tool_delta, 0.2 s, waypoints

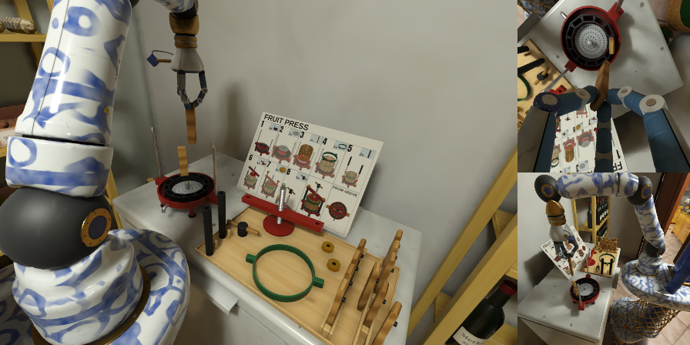R -197 194 733, 0 100 -5, 18 5 98, 9, tips 0 -16 146, 9 6 144, -9 6 144. Base. Camera 514, 3 50 87, 100 -5 0

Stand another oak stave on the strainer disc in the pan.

R508503499500501497491t500513493i499491497m499492498
